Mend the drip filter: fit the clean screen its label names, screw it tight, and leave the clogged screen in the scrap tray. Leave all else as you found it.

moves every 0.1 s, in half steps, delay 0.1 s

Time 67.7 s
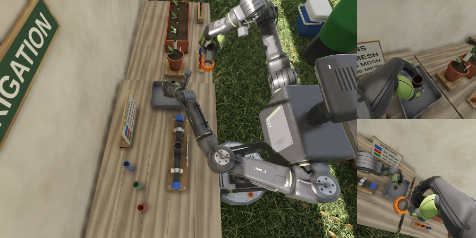C564 R535643401500600499402500518032t516521624i524569625m506568626r490543556l478542551e600634447 L494701401519574565596499473022t515473624i524437625m506435625r490457556l478458551e541667295

L499508514
hold
hold
hold
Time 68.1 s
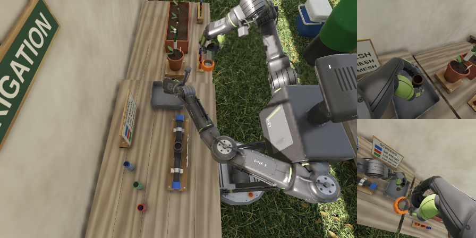C564 R535642401500600500402500518032t516521624i524569625m506568626r490543556l478542551e600634447 L493703405518574565596500474022t515473624i524437625m506435625r490457556l478458551e543667298

hold
hold
L503496494
Rt501525493i499488497
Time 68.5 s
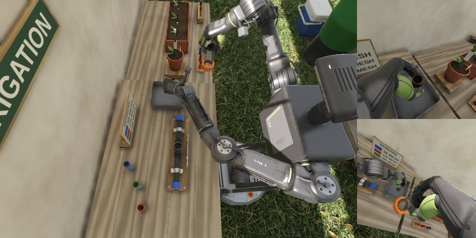C564 R535643401500600499402500518032t516521624i524569625m506568626r490543556l478542551e600634447 L493704405518574565596500474022t515473624i524437625m506435625r490457556l478458551e543667298

hold
hold
hold
L504518500
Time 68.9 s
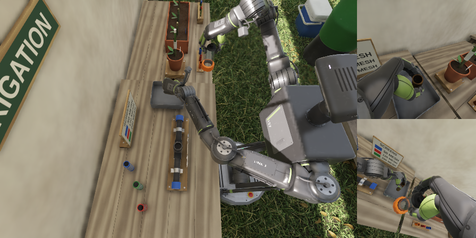C564 R535643401500600499402500518032t515521624i524568625m506568626r490543556l478542551e600634447 L493703404518574565596500474022t515473624i524437625m506435625r490457556l478458551e542667297

L504540500
L502554500
L502554498
L502544498
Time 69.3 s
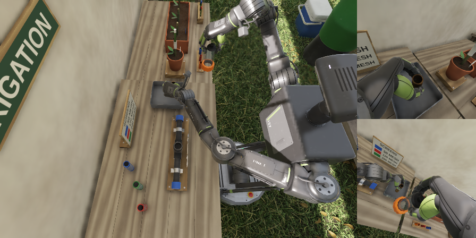C564 R535643401500600499402500518032t515521624i524568625m506568626r490543556l478542551e600634447 L493714405518574565596500474022t515473624i524437625m506435625r490457556l478458551e544674299

L502528498
L504518496
L501512494
hold
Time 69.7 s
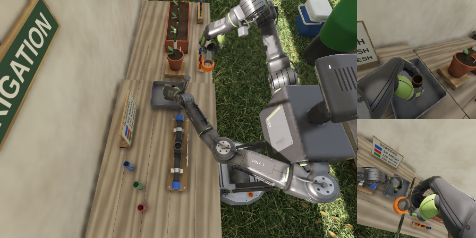C564 R535642401500600499402500518032t515521624i524568625m506568626r490543556l478542551e600634447 L493720404518574565596500474022t515473624i524437625m506435625r490457556l478458551e545677300

hold
hold
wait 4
Lt500493499i499503500m500504499
Lt501500500i500501500m500501500
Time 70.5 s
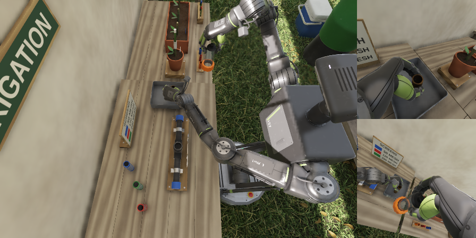C564 R535642401500600499402500518032t515521624i524568625m506568626r490543556l478542551e600634447 L493720404518574565596500474022t515473624i524437625m506435625r490457556l478458551e546677300

Lt500502500i500498500m500498500
Lt500504500i500496500m500496500
L504496496t500509500i500487500m500489500r500501502l500501501
Lt500519500i500478500m500480500r500503503l500501503
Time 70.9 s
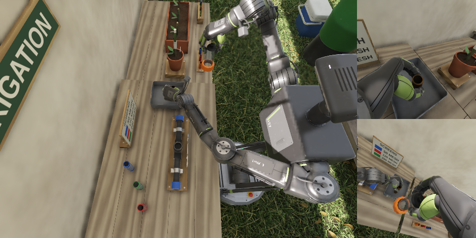C564 R535643401500600499402500518032t515521624i524568625m506568626r490543556l478542551e600634447 L493720404518574565596500474030t515477624i524434625m506431626r490457556l478458551e545677300

Lt500515500r500502506l500501503
Lr500501504l501501506
Lr500500503
Lr500500502l501501504
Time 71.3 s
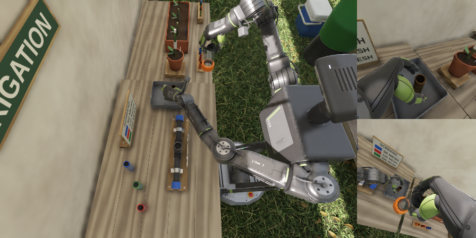C564 R535642401500600499402500518032t515521624i524568625m506568626r490543556l478542551e600634447 L493720404518574565596500474065t515493624i524414625m506413626r490460562l479460556e545677300

Lr500500502l500500502
Lr500500502l500501501
Lr500500502
hold
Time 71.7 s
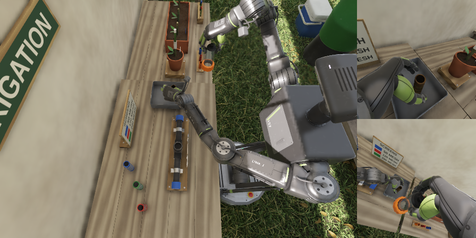C564 R535643401500600499402500518032t515521624i524568625m506568626r490543556l478542551e600634447 L493720404518574565596500474066t515494624i524413625m506413625r491460564l479461559e545677300

Lr500500501
hold
L503484492e493486495
L500462482
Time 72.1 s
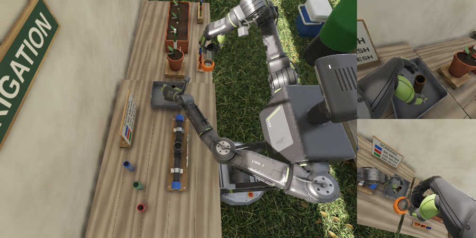C564 R535643401500600499402500518032t515521624i524568625m506568626r490543556l478542551e600634447 L493720404518574565596500474066t515494624i524413625m506413625r491460565l479461559e545676299

L495440470
L493428463
L489430449498498500500
L488442431492494499500e477458442
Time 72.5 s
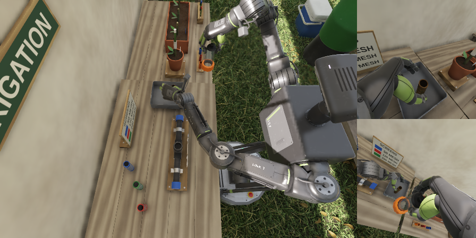C564 R535642401500600499402500518032t515521624i524568625m506568626r490543556l478542551e600634447 L491705396517575565597500475066t515494624i524413625m506412625r491460565l479461559e539669289

L484460413488488497500e478458436
L483478399484484497500e482464431
L482490393482482498500e486468431
L480492391482482498500
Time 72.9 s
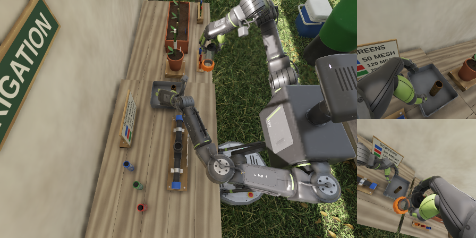C564 R535642401500600499402500518032t515521624i524568625m506568626r490543556l478542551e600634447 L487700379512580559599497484066t515494624i524413625m506412625r491460565l479461559e535660273

L480494391480482498500
L480492391480482498500
L478494394480482496500e503470447
L478494392482482496500
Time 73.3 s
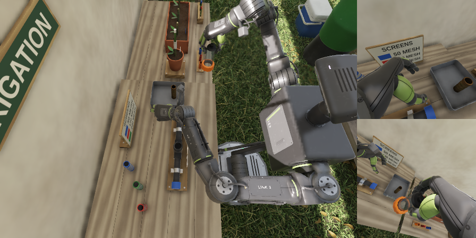C564 R535642401500600499402500518032t515521624i524568626m506568626r490543556l478542551e600634447 L482699355506588548600494499066t515494624i524413625m506412625r491460565l479461559e535655259

L480492391482482498500
L480492393480482498500
L478492392480482498500e510476457
L478494394482482498500e510476461
